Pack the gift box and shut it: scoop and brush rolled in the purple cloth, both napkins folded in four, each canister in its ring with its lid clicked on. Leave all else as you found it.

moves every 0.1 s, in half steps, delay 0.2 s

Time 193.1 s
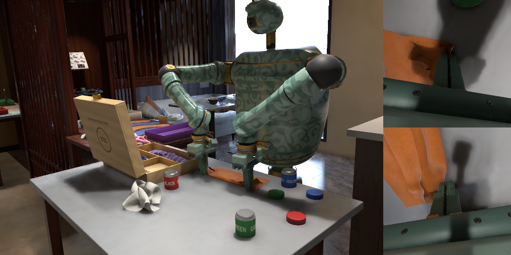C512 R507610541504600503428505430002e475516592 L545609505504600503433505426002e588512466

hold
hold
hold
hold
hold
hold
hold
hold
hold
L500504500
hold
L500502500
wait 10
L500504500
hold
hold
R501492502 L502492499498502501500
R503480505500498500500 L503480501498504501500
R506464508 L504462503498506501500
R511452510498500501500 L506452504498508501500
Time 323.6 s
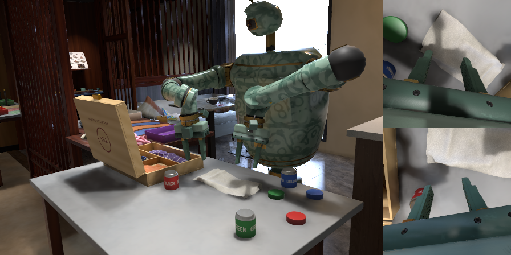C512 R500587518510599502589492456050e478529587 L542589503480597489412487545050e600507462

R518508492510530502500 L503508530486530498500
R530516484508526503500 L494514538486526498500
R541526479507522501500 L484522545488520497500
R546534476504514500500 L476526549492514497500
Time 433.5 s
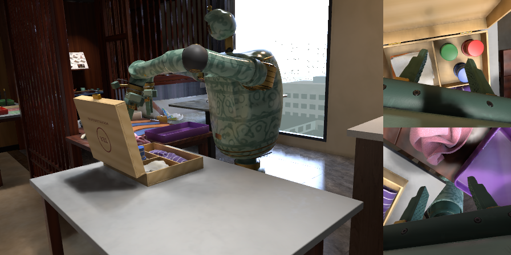C512 R440569667500600500502500600068e467509734 L431560564468594487464500593065e504498526

L499432483497484508500
L495432480497484508500
L492434477495486509500
L486436475495486509500e507476510
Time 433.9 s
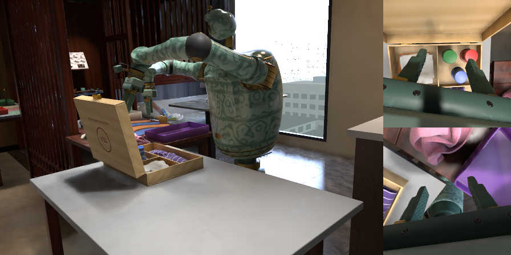C512 R440569668500600500502500600068e467509734 L432545561464591480452500588068e507489527

L483436473496488506500
L480438472496488506500
L479440470494488507500
L478444466494488507500
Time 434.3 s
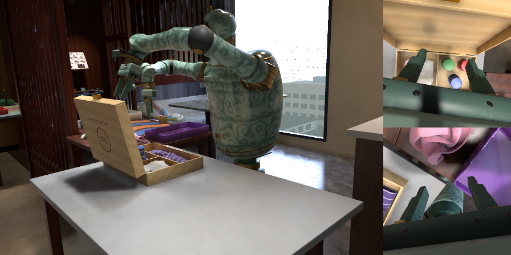C512 R440569667500600500502500600068e467509734 L429532556461588474443500583068e509483529

L472462458496490506500
L465480453495492504500
L468496455
L477500469499498503500
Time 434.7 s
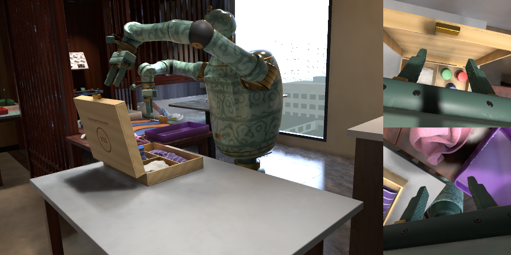C512 R440569668500600500502500600068e467509734 L424521550460586468437500578068e509480533

L488500484
hold
L503500501498500501500
hold
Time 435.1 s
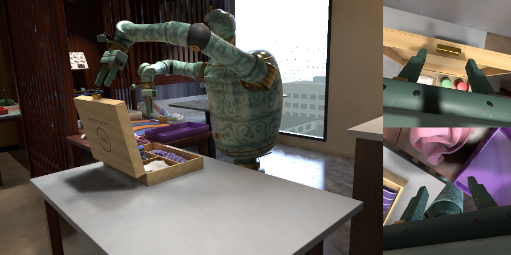C512 R440569667500600500502500600068e467509734 L418520541460585466435500576068e507482534

hold
hold
L497504499
L495508498500500500497
L492514497
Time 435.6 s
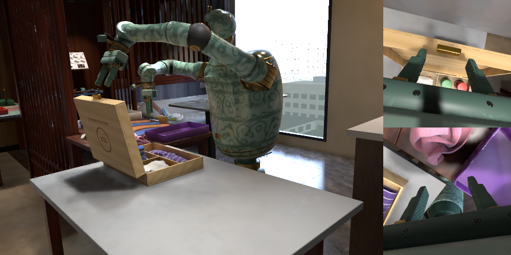C512 R440569667500600500502500600068e467509734 L418521541459585465435500576068e507482534

L492516497500498500500
L491518495
L489520496
L492516497
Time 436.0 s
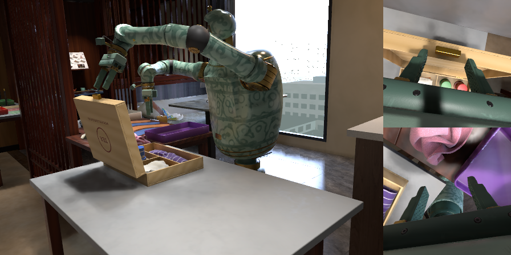C512 R440569667500600500502500600068e467509734 L416523541460585465434500575065e506483535

L495510498
hold
hold
hold
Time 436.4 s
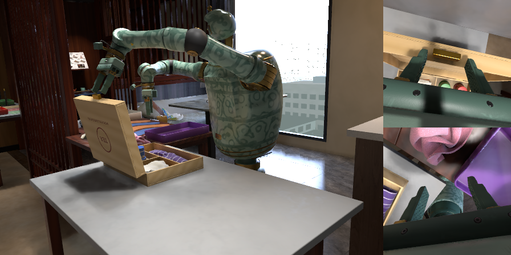C512 R440569667500600500502500600068e467509734 L414527540460585465434500575065e504486535

L500500500
L499502498
L499504498502500499497
L498506496502500499497
L498508496
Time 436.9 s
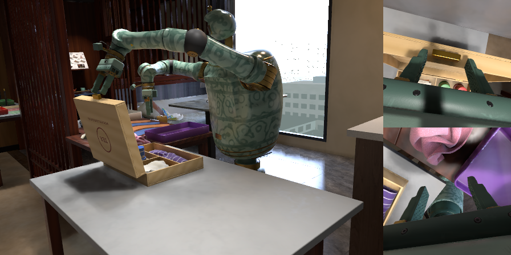C512 R440569667500600500502500600068e467509734 L414528540460585465434500575064e504486535

L498508496
L498506496
L499506498
hold
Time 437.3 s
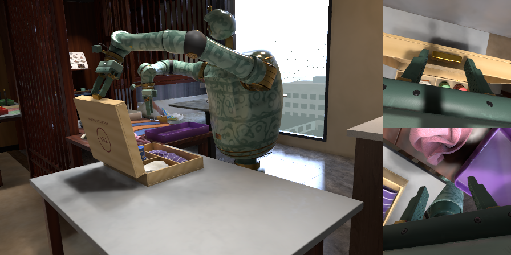C512 R440569667500600500502500600068e467509734 L413530539460585466434500575062e503487535

L500500500
hold
hold
hold
L502500499
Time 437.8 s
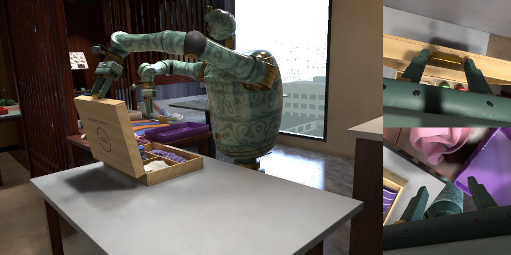C512 R440569667500600500502500600068e467509734 L413530539460585466434500575062e503488535

L501502497
L500504496
hold
L501502497
L499504498
L500498500
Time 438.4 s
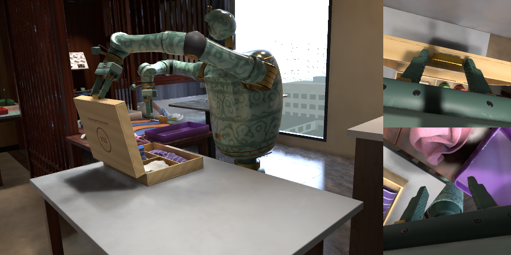C512 R440569668500600500502500600068e467509734 L413531538460585466434500575062e503488534

L503498501
hold
hold
hold
L500500500
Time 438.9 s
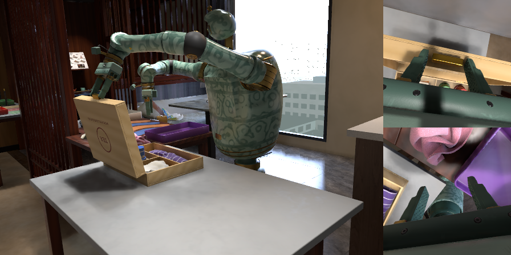C512 R440569667500600500502500600068e467509734 L413531538460585466434500575062e503488534

L500500500500500500497
L501498502
L501496502
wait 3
L502500499500500500497
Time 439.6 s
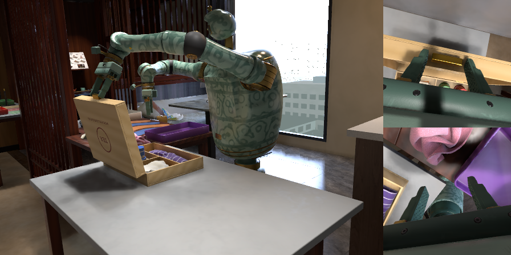C512 R440569667500600500502500600068e467509734 L413531538460585466434500575062e503488535

hold
L502498499500500500497
hold
L500498500501500502497
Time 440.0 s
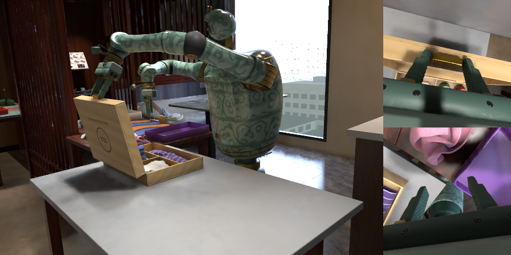C512 R440569667500600500502500600068e467509734 L413531538460585466434500575056e503488535

hold
L502500499500500500497
hold
hold
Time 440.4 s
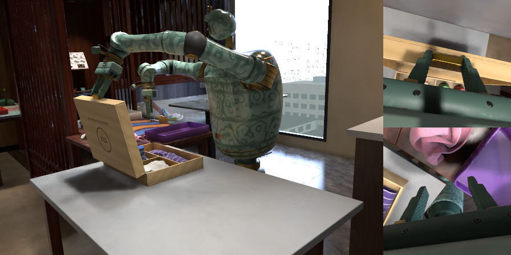C512 R440569668500600500502500600068e467509734 L413531538460585466434499575050e503488534

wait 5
L507498506497500499500
L514496511
L524494518501500497500
L529492524503500496500
L532492525504500494500
